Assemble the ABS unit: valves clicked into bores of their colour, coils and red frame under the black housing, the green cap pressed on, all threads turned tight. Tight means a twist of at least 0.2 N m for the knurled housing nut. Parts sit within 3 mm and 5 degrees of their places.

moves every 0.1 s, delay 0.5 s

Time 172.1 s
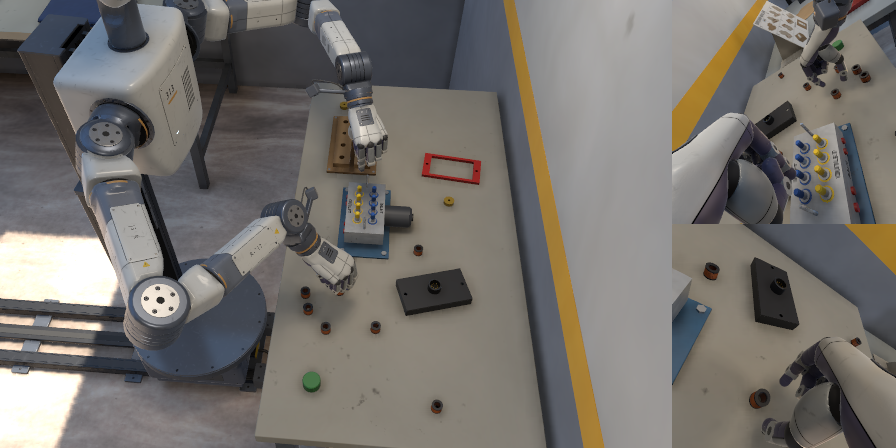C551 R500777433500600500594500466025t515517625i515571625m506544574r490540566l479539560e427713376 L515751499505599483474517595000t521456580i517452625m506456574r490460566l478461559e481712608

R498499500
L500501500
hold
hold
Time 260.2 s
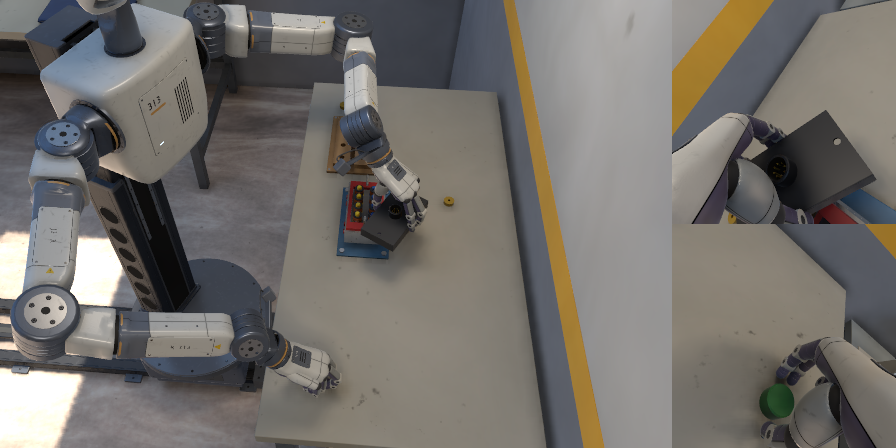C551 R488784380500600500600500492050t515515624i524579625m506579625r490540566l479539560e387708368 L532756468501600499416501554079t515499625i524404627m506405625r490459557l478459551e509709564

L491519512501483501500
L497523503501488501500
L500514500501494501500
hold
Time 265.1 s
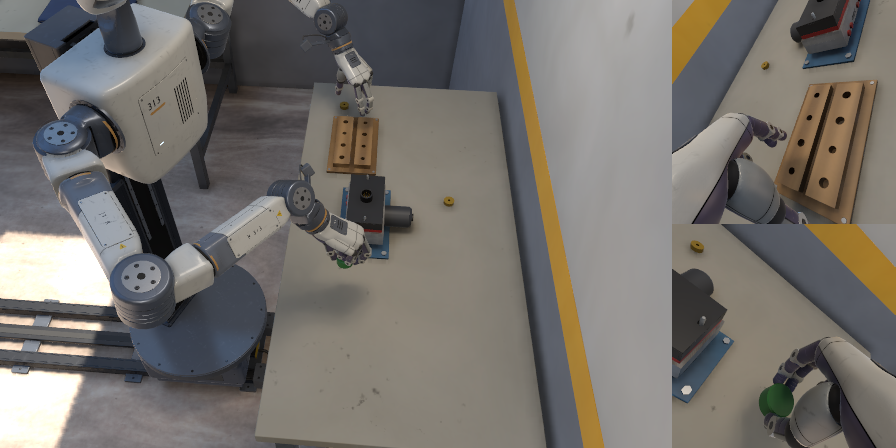C551 R506761443500600500600500492030t515524624i524568625m506568625r490542557l478541551e425706383 L510766579500600500436500577095t514508624i524398626m506398625r490460566l478461559e432685636

R515489552e528493545
R510504538e518503533
R504520518e507513516
R501521503e501511504
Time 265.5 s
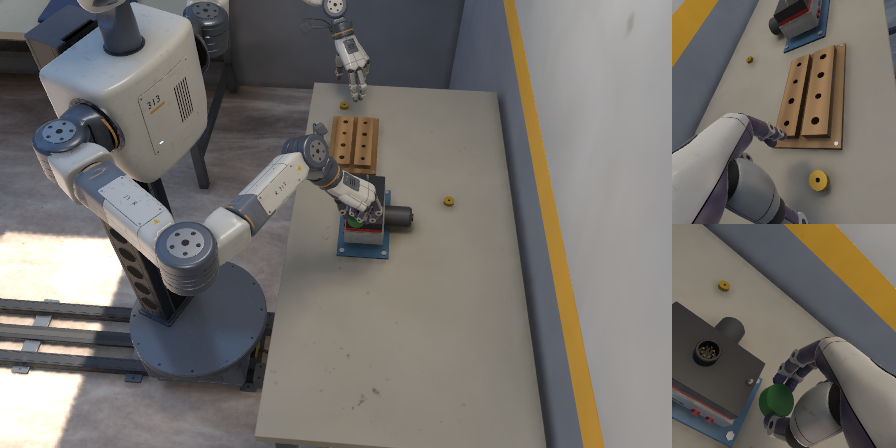C551 R512754466500600500600500492030t515524624i524568625m506569625r490542556l478542551e441703398 L508772599500600499452501588095t514508624i524398626m506398625r490460566l478461559e427691637

R500512499e500507501
Re500501500
R500500501
hold
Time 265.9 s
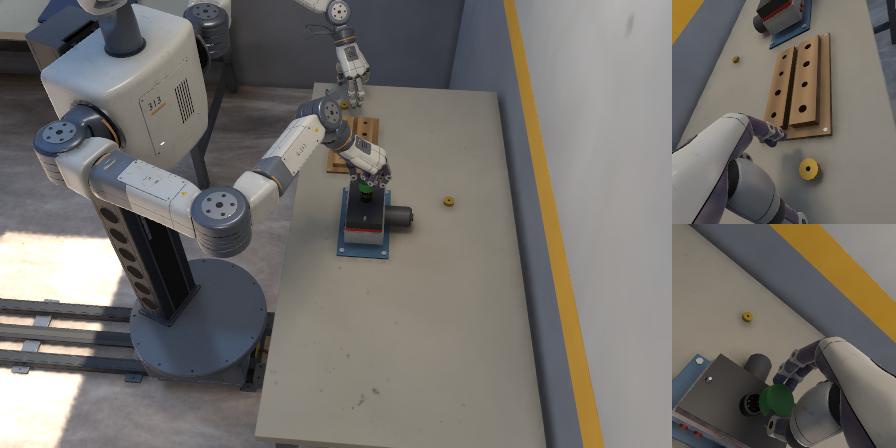C551 R518750486500600500600500492030t515524624i524568625m507569625r490542556l478542551e452701414 L508778600500600500457500590095t514508624i524398626m506398625r490460566l478461559e429694637

hold
hold
R500500498
hold
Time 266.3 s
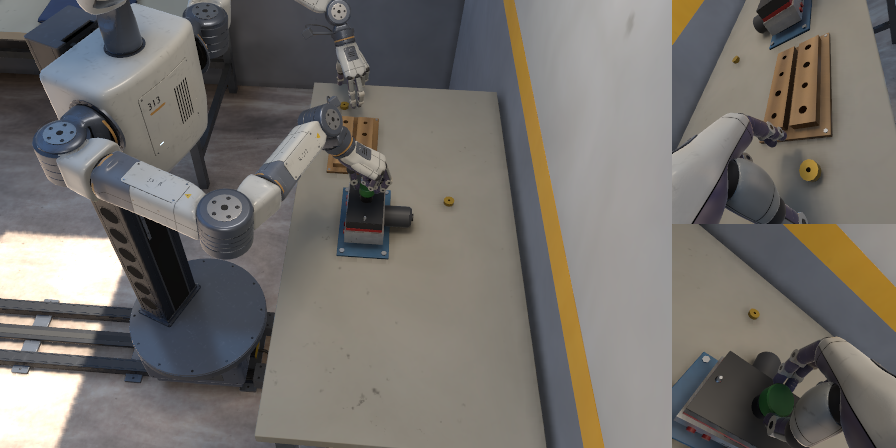C551 R518756487500600500600500492030t515524624i524568625m506569625r490542556l478542551e452704416 L508777600500600500457500590095t514508624i524398626m506398625r490460566l478461559e430693637

hold
hold
R499503501500500498500t501518496i499491498m499491497r500501500 Lt501489500i500508500m500511500
R498506502501500497500t502528491i498486496m499486495l501499501 Lt501488500i500509500m500512500
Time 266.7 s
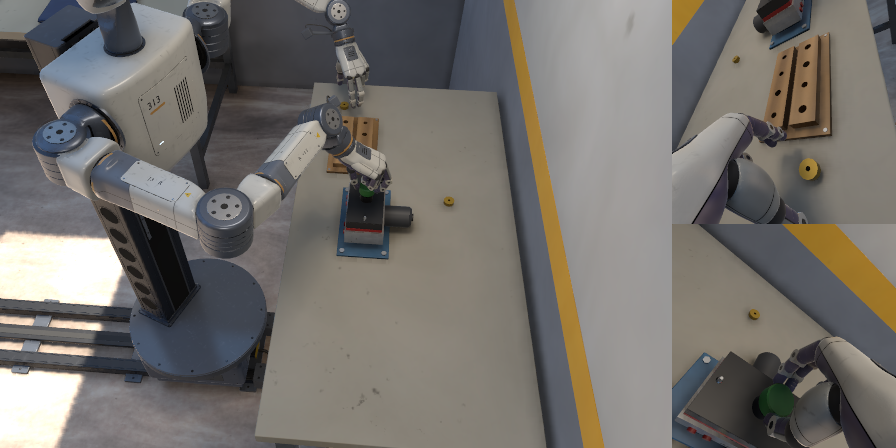C551 R518756487500600500600500492030t515524624i524568625m506569625r490542556l478542551e452704416 L508777600500600500457500590095t514508624i524398626m506398625r490460566l478461559e430693637

R498508501t503534488i498483495m499483493 L500499500t500489500i500509499m500512500
R500507500500500499500t503535487i498482494m500482493 Lt500490500i500508499m500512500
R500507499 Lt500487500i500510500m500512500
R500507500i497482494l500500499 Lt500488500i500512500m500512500
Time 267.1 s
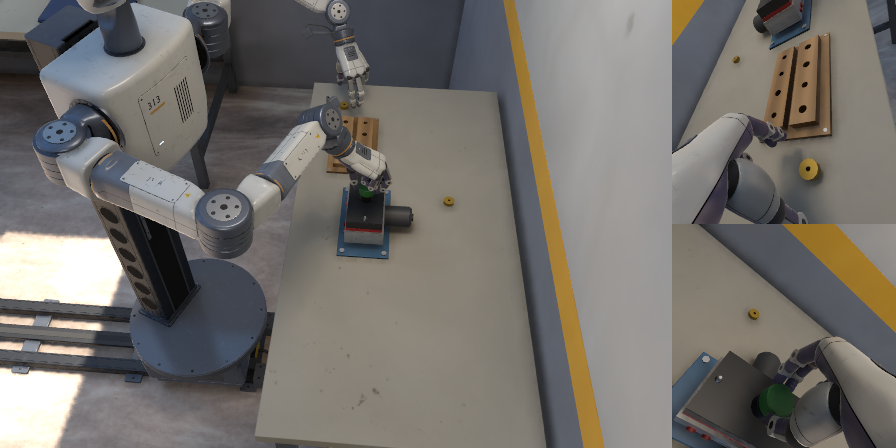C551 R518756486500600500600500492030t515524624i524568625m506569625r490542556l478542551e452704415 L508777600500600500457500590095t515508624i524399626m506398625r490460566l478461559e430693637

R500508500 Lt500490500i500512500m500505500
R500508500 Lt500498500i500505500m500505500
R500507500 Lt500498500i500505500
R500507500 Li500502500
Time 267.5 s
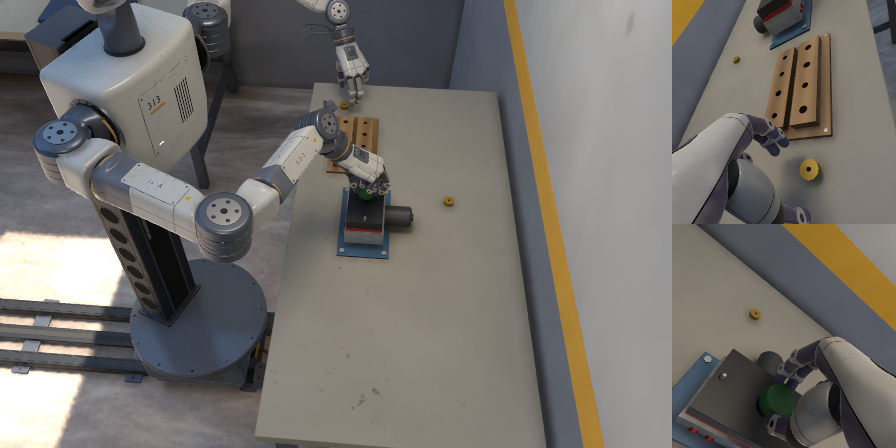C551 R518758487503600501600497492028t515525624i524567625m506568625r490543556l478541551e451706415 L508777600500600500457500590064t515493625i524412625m506415625r490460566l478461559e429693637

R500508500 Lt501487498i499508499m500506498r500500498l501500499
R500510500 Lt500495499i500503499m500503499r500501500l501500500
R501512500 L501501500t500501500i500499500m500499500
R500514500t505535486m499482492 Lr500500501l500500501
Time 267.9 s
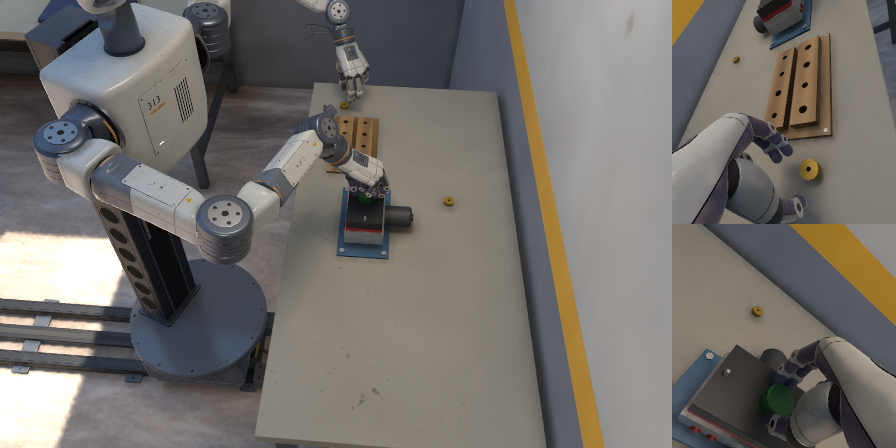C551 R518762487503600501600497492028t514525624i524567625m507568625r490543556l478541551e451708415 L508777600500600500457500590044t515483625i524424626m506424625r490460566l478461559e429693637

R500514499
hold
hold
L501502499
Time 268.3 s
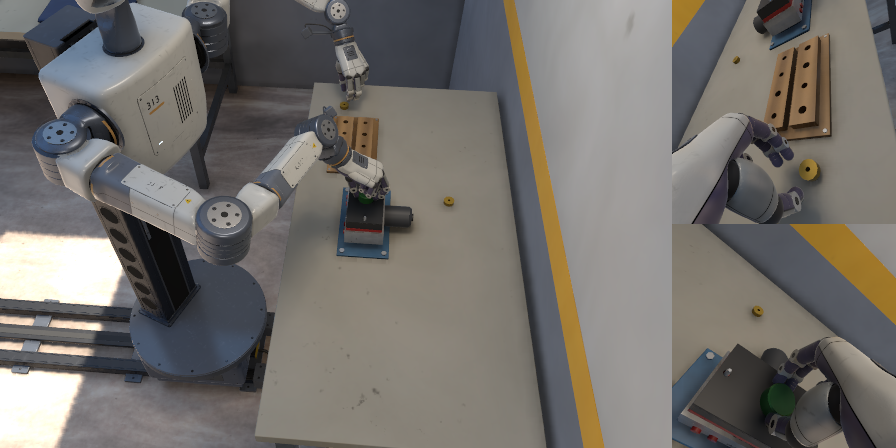C551 R518762487504600501600496492028t514525624i524567625m507568625r490543556l478541551e451709415 L508777600500600500457500590031t516475624i523429625m506429624r490460565l479461559e429693637

L498508496
L495514492
L496516492
L497515494
L500513498
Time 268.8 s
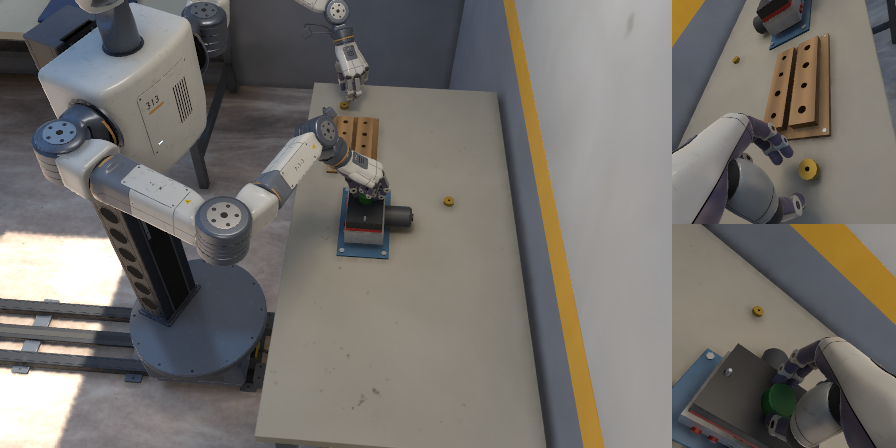C551 R518763487504600501600496492028t514524624i524567625m506568624r490543556l478541551e451709415 L508777600500600500457500590039t515480624i524426625m506426625r490460566l479461560e430693637

L501511499
L502507500
hold
hold
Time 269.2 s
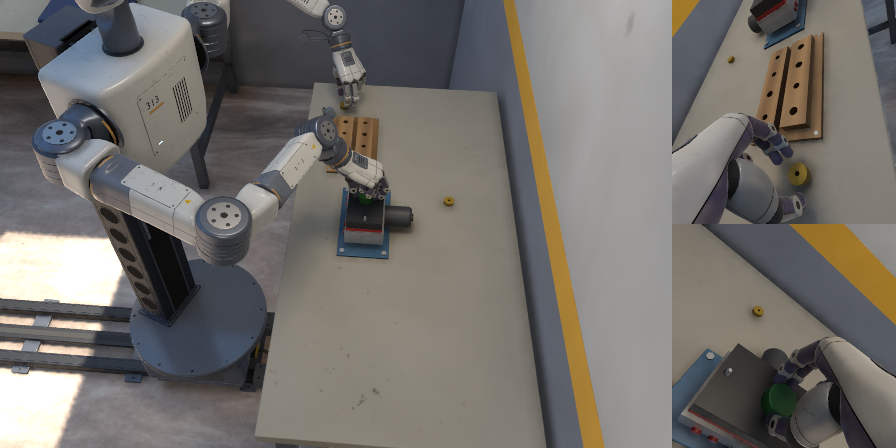C551 R518763487504600501600496492028t514524624i524567625m506568624r490543556l478541551e451709415 L506781598500600500457500590039t515480624i524426625m506426625r490460566l479461560e430693637

hold
hold
L503501499
L503502499
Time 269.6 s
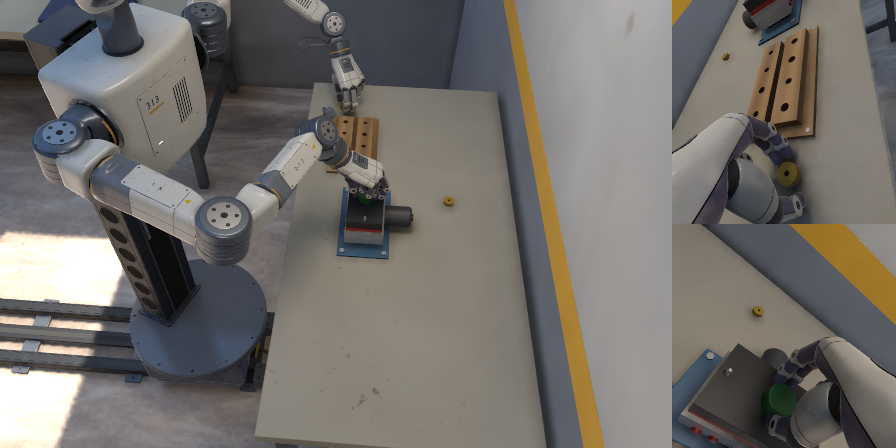C551 R518763487504600501600496492028t514524624i524567625m506568624r490543556l478541551e451709415 L505785597500600500457500590039t515480624i524426625m506426625r490460566l479461560e432694637

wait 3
R500507499t502519495i499491498m500491497 Lt500494500i500505500m500505500
R500501499t500499500i500499500m500499500 L502501500500500499500
R500494500t500498500i500502500m500502500e501491499 Lt500494500i500505500
R500487500t500496500i500504500m500504500e501489499 L501501500500500500500t499495500i500505500m500505500
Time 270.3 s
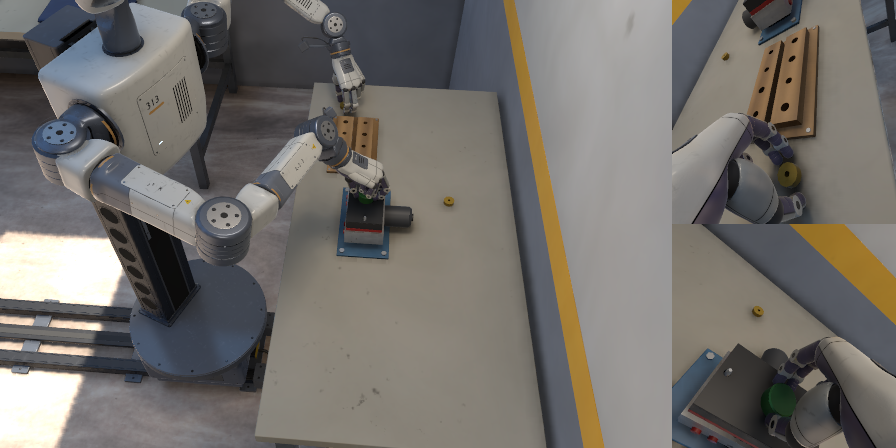C551 R518763487504600501600496492028t514524624i524567625m506568624r490543556l478541551e451709415 L506785597500600500457500590039t515480624i524426625m506426625r490460566l479461560e432694637

R500478500499497499500t500493500i500509500m500509500r500499502l500499501e500485496 L500501500500500501500i500505500
R498474497498493499500t501493500i500509500m500509500r500500504l501498505 Lt500495500i500505500m500505500
R492476483497487499500t501496500i500505500m500504500r500499504l500499504 Lt500495500i500505500m500505500
R486479467496483499500r500497504 Lt500495500i500501500m500505500
R481484454496481499500t500501500r500498504l501500504 Lt500500499m500505500
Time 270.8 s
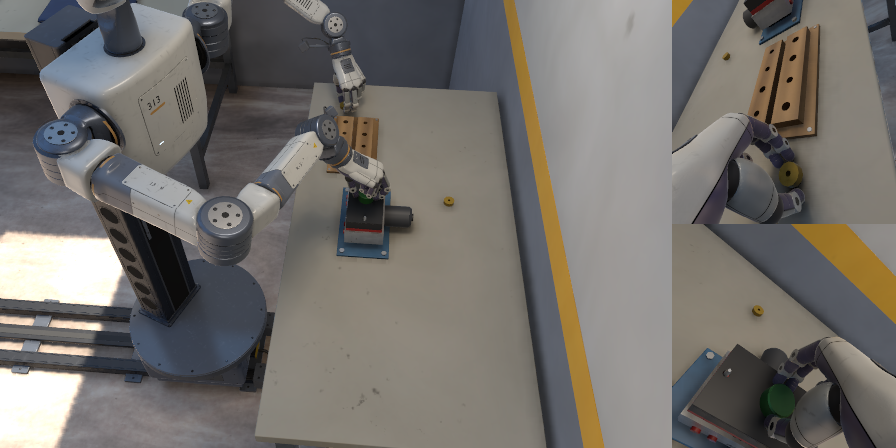C551 R518762487503600501600497492032t514522624i524568625m506569625r490543556l478541551e451708415 L506785597501600500457500590030t516476624i524431625m506431625r490460566l479461560e431695637

R478487451496481499500r500499504l501499504e463489451 L500500499t500500499m500505500
R478489450496481498500r500501503l501499504e458488452 L500497500t501494498i500504499m500501499
R478489451496481498500r500500502l500500502 L500492500t501487497i499506498m500502498r500500498l500500498
R477488450496481499500r500500502 L500485500i499505499r500500497l501500497
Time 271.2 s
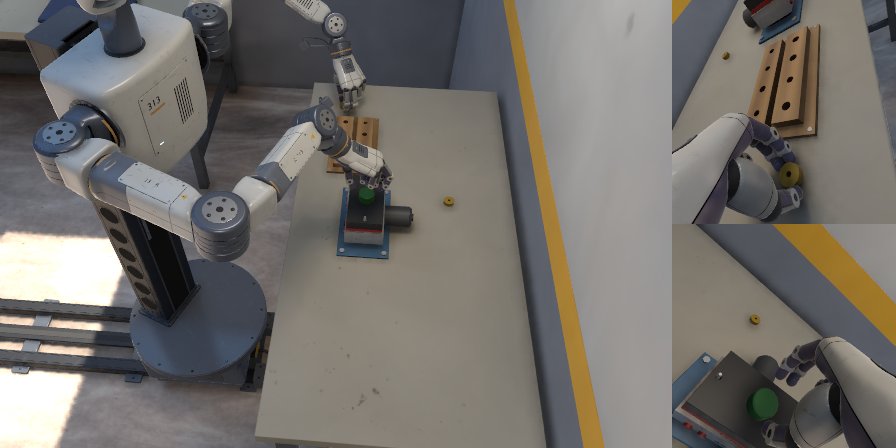C551 R517753485504600499600496501047t515515624i524577625m506578625r490543560l478540554e450702411 L506785597500600500457500590022t515472625i524435626m506436625r490460566l479461560e432695637

R477488450496481499500 L500479496t501488498i499506499m500503499
R477489449496480499500 L502477482i499507498m500504498r500500497l501499497
R478489450496480499500 L503479464i499508498m500505498r500500497
R479488450496480498500 L505482451t502489497l500500498
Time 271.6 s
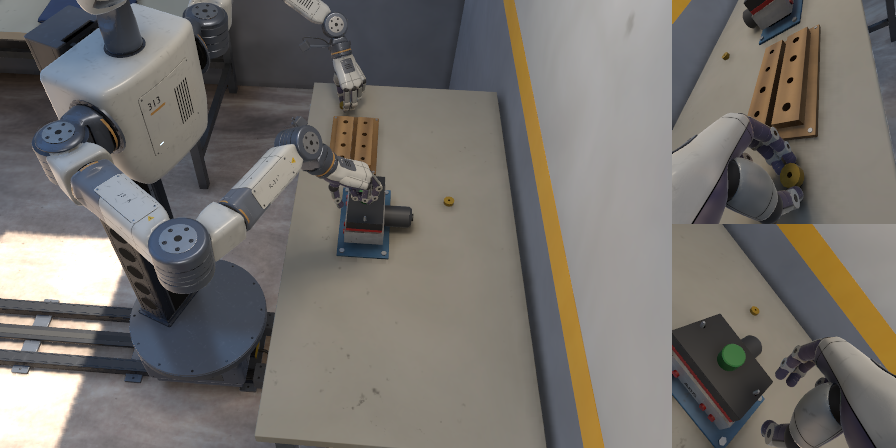C551 R509747466508600494596494528046t515516624i524577625m506577625r490540564l479539558e436698392 L506785597500600500457500590020t515473624i524436626m506440626r490460566l479461560e432694637

R479489450496481498500 L504485447t502488497r500500497l500500498
R478489449495481499500 L504486444t502487497l500500498
R478489450495481499500 L504486445r500499497l500499498
R478489450495480498500 L505486445t502487496l500499498
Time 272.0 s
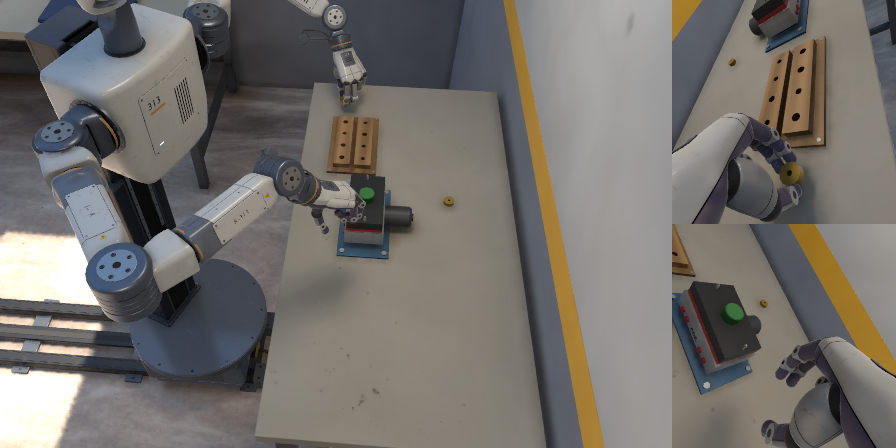C551 R500742446512599491585494552046t515516624i524577625m506577625r490540566l478539559e416695377 L506778595500600500457500590018t515470624i524436626m506439625r490460563l479461557e429692637

R479490452496481498500 L505486445i499508497r500499498
R482491458496483499500 L505485444t502487496
R486492467497487500500 L504485444i498509497m499505498r499499499l500499499
R492496481498492500500 L505486444t502486496
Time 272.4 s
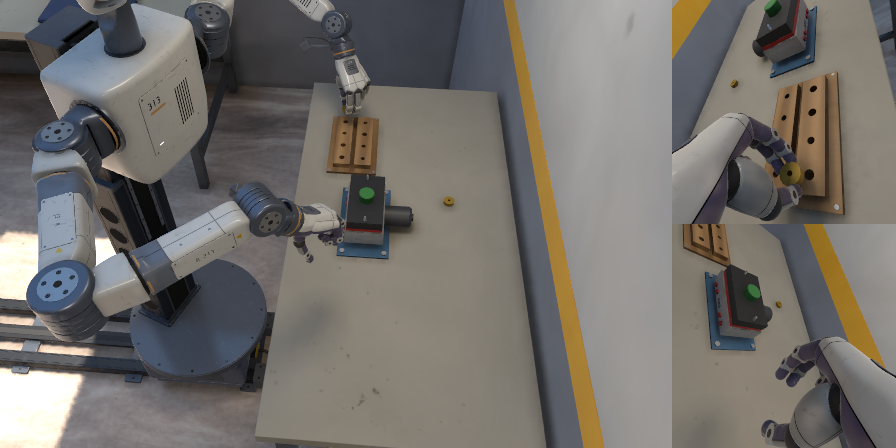C551 R491737426517598490568496573046t515516624i524577625m506577625r490540566l478539559e398695370 L508771574500600501457499590018t515470625i524436626m507439625r490460559l479460554e437689636

Re496493500 L505486445e527511489
Rm500500501 L505486445m500505498r500498499e546516475
L505485444t502485496e549514470
L505486444
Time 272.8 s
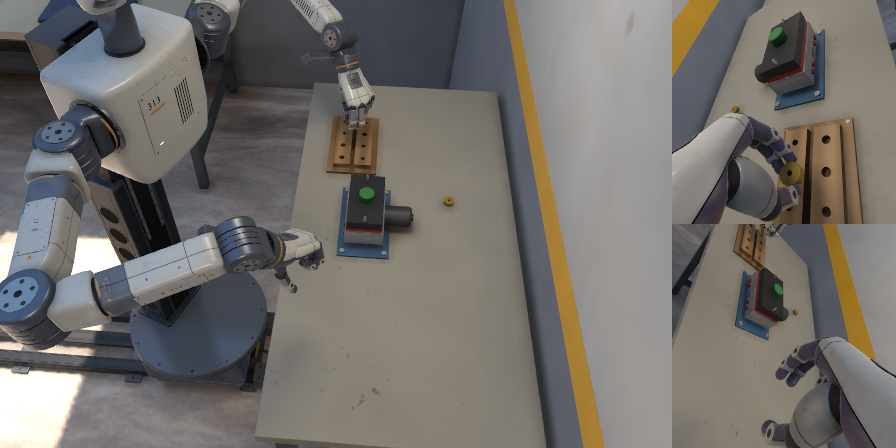C551 R483733407523597489548498588046t515516624i524577625m506577625r490540566l478539559e386697367 L510765552500600501457500590017t515470624i524436625m507439625r490459557l479459552e451692633

L505485445
L504486445
L504485445
L504486445
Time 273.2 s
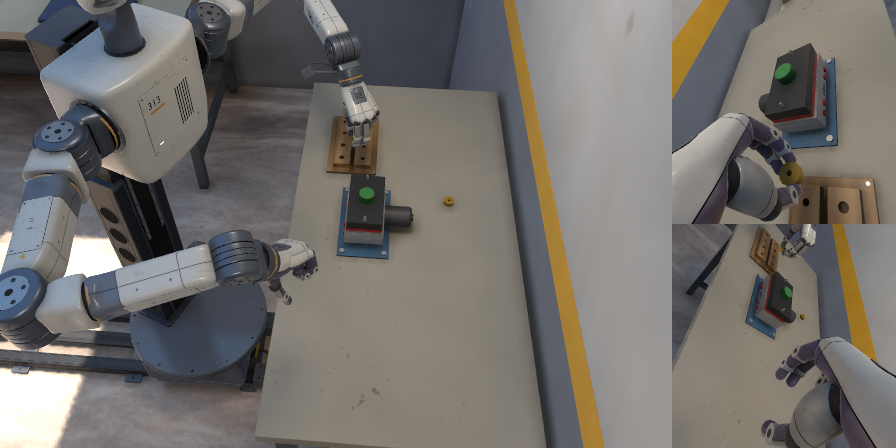C551 R481732402524597489541500591046t515516624i524577625m506577625r490540566l478539559e384695367 L512760530500600500457500590017t515470624i524436625m506439625r490458556l478458551e468698626

L504485444e534501448
L505485444e530497447
L504489447
L503504454
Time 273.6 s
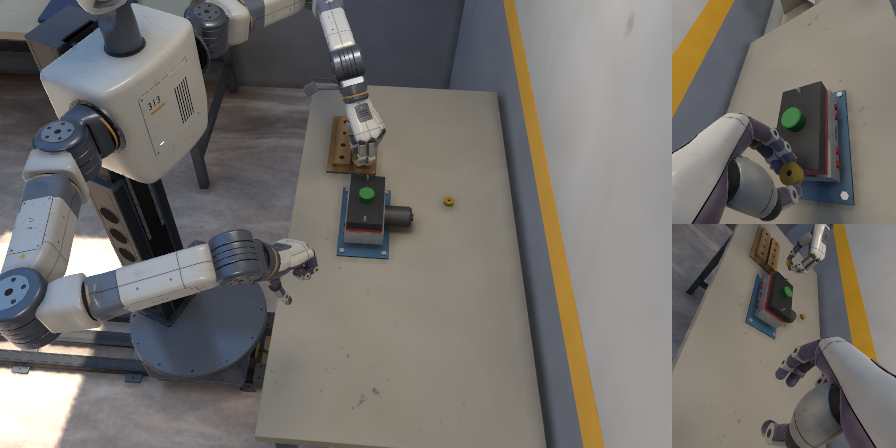C551 R481732402523597489541500591046t515516624i524577625m506577626r490540566l478539559e384695367 L514754507500600500457499590017t515470624i524436625m506439625r490457556l478458551e487702610

L503521465
L502533481
L501532494
L500520501
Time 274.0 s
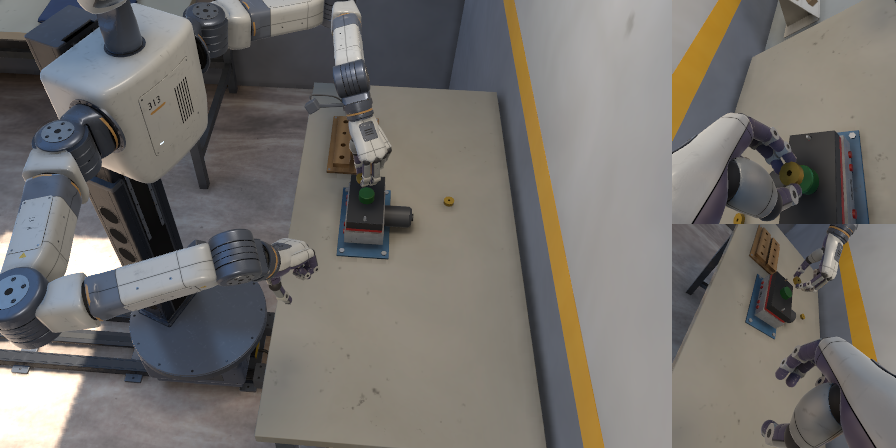C551 R481732402523597489541500591046t515516624i524577625m506577626r490540566l478539559e384695367 L516748485500600501457499590017t515470624i524436625m506439625r490457556l478458551e501703590

L499508501
hold
hold
hold
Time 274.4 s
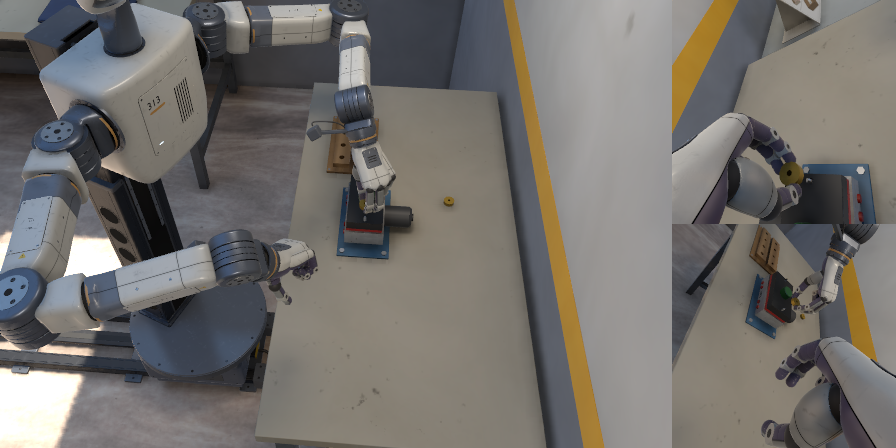C551 R481732402523597489541500591046t515516624i524577625m506577626r490540566l478539559e384695367 L517754470500600501457499590017t515470624i524436625m506439625r490457556l478458551e506707575

hold
hold
L499499501
R500500501
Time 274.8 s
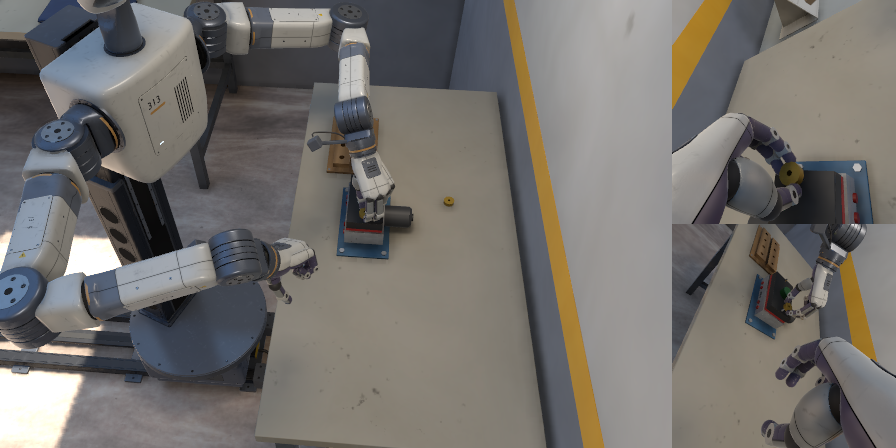C551 R481732402524597489541500591046t515516624i524577625m506577626r490540566l478539559e384695367 L517759471500600500457500590017t515470624i524436625m506439625r490457556l478458551e506709576

hold
hold
hold
L500502500
L501505500
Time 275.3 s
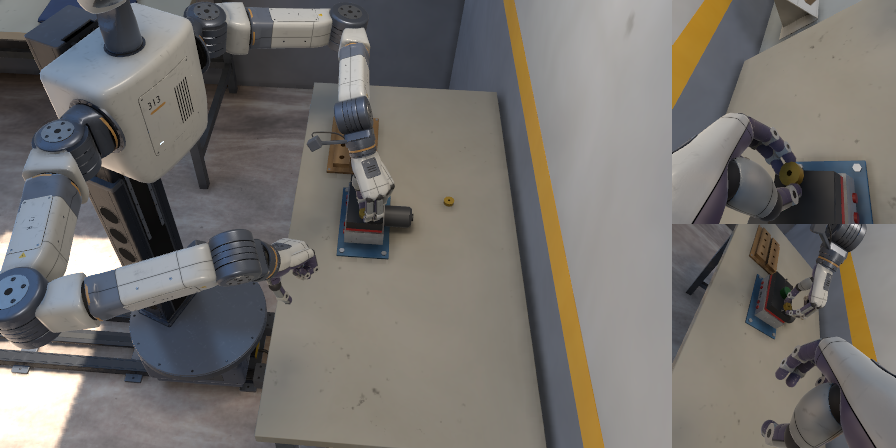C551 R481732402524597489541500591046t515516624i524577625m506577626r490540566l478539559e384695367 L517759471500600500457500590017t515470624i524436625m506439625r490457556l478458551e506709576

L501506500
L501506500
L500505500
L499505500500501500500
L499503500500508500500
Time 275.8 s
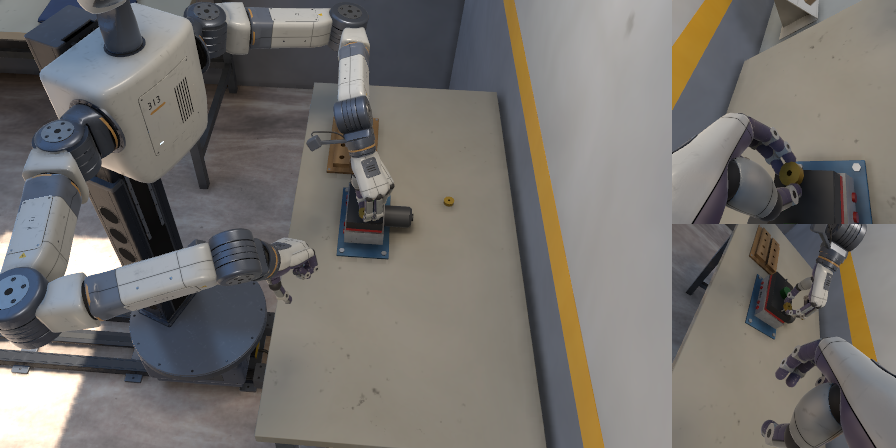C551 R481732402524597489541500591046t515516624i524577625m506577626r490540566l478539559e384695367 L517759471500600500457500590017t515470624i524436625m506439625r490457556l478458551e506709576

L498501500500517500500e501491501
L498501500500528500500
L499501500500537500500
L499501500500542501500
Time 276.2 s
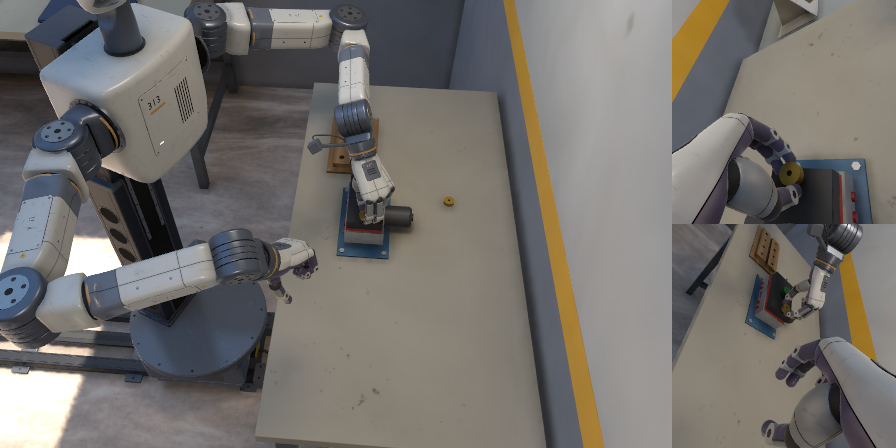C551 R481732402524597489541500591046t515516624i524577625m506577626r490540566l478539559e384695367 L517762471500600500457500590017t515470624i524436625m506439625r490457556l478458551e506711576

L499501500500544501500
L499501501500546500500
L499501501500549500500
L499501501500551500500t504486496i499510497m500506498e505505461
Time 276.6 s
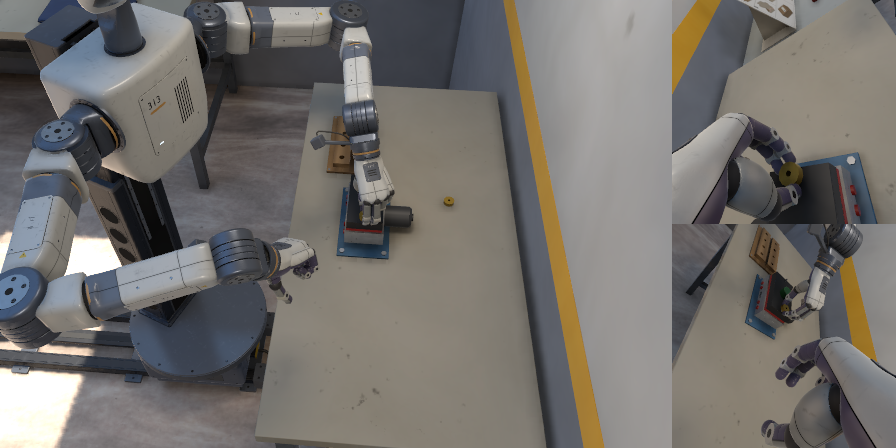C551 R481732402523597489541500591046t515516624i524577625m506577626r490540566l478539559e384695367 L517762471500600500477500597017t514470624i523436625m506439625r490457556l478458551e506708576

L499501501501552500500
L499501502501544500500
L499501502501526500500
hold
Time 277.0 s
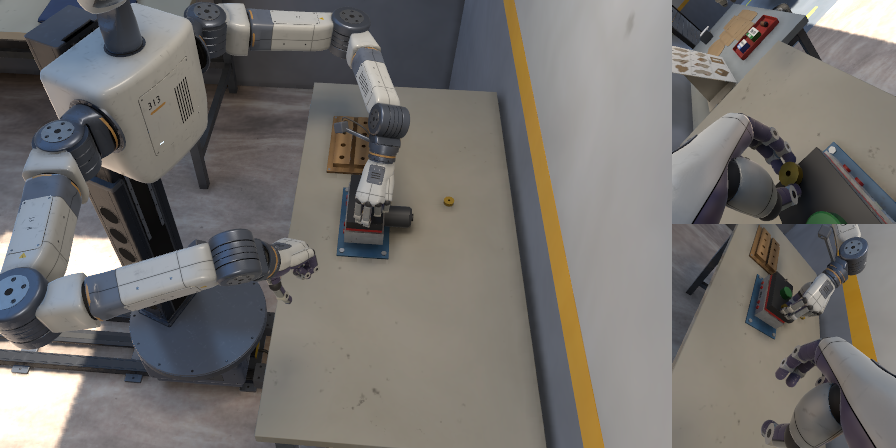C551 R481732402523597489541500591046t515516624i524577625m506577626r490540566l478539559e384695367 L517762470500600500535500594017t514470624i523436625m506439625r490457556l478458551e507711570

hold
hold
L500500503t504487497i499508498m500505498
L500499503t502495499i499503499m500502499
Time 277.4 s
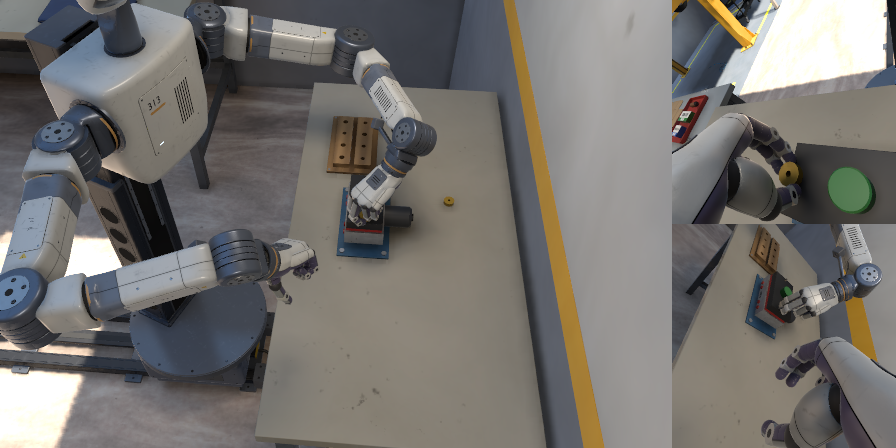C551 R481732402523597489541500591046t515516624i524577625m506577626r490540566l478539559e384695367 L517762470500600499586500552017t514470624i524436625m506439625r490457556l478458551e509712554

L500493503t500501500i500499500m500499500
L500485503t500503500i500497500m500497500
L501476503500495499500t500504500i500495500m500496500e502487508
L504475503500490499500t501509500i500490500m500488500r500502503l501502502e502485512
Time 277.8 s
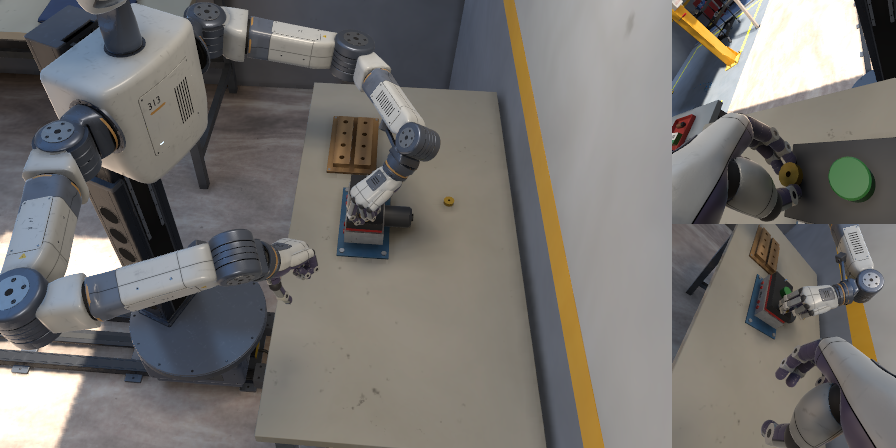C551 R481732402523597489541500591046t515516624i524577625m506577626r490540566l478539559e384695367 L517762470500600499590501544017t514470624i524437625m506440625r490457556l478458551e509712551

L515486509500484500500i500493500m500490500r500503504l501503503
L526500516500481500500t501505500r500502507l500502505
L535510522500479500500l500501504
L538514524500479500500r500501503
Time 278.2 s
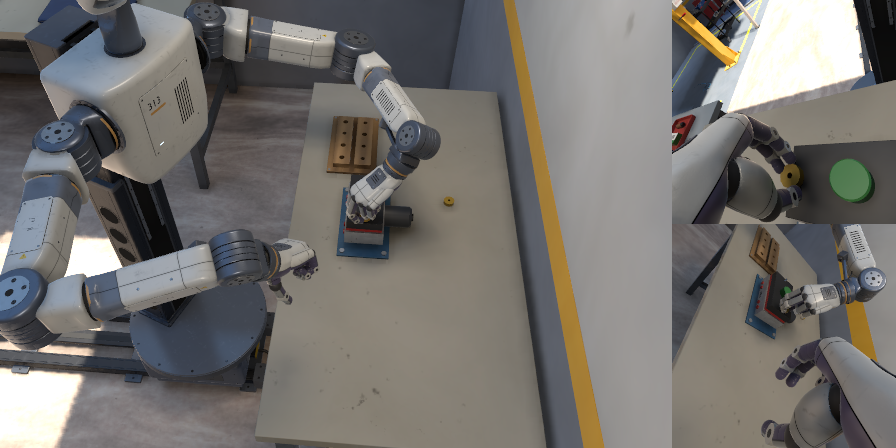C551 R481732402523597489541500591046t515516624i524577625m506577626r490540566l478539559e384695367 L517760470499600500590500544021t514472625i524435625m506437625r490457556l478458551e509711552

R500499500 L538515525500479500500r500500502l501500502
L536514524500480500500r500500502e497502519
L533513521500481500500r500500502l500500502e497502516
L529512519500480500500r500500502l500500502e497501516
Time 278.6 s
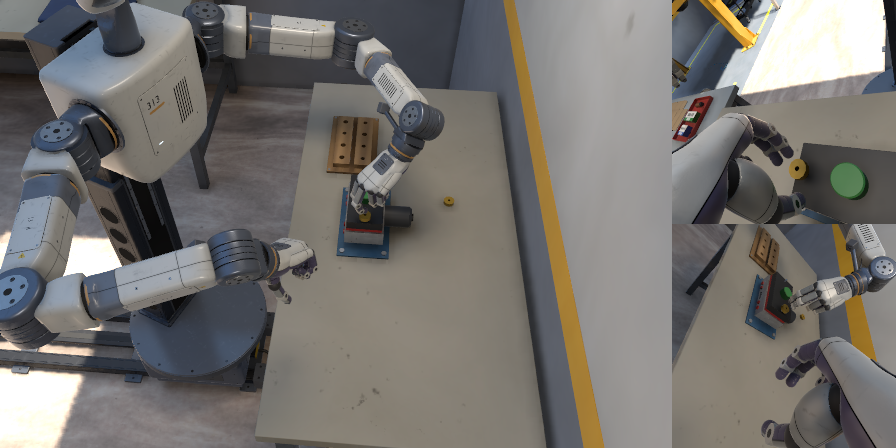C551 R481732402524597489541500591046t515516624i524577625m506577626r490540566l478539559e384695367 L522754474500600500580500560039t515480625i524427625m506427625r490460560l479461554e509708558

L518508511500469499500e494500527
L508503505501455499500e490494539
L500500501500451499500e490490538
L498498500499455499500
